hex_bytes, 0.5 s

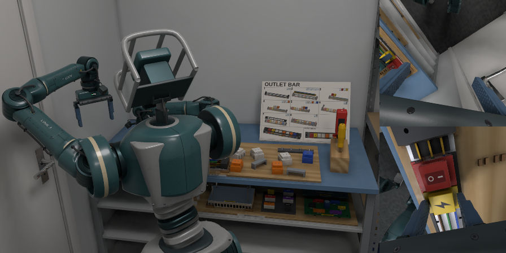R -227 775 1621, 9 100 -2, 23 0 97, 50. L -383 520 1401, 0 100 0, -87 0 -49, 110. Base. Camera 836, -2 38 93, 100 6 0

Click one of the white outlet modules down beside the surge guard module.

4F18F57358118079087A0800800800800800800000800800800
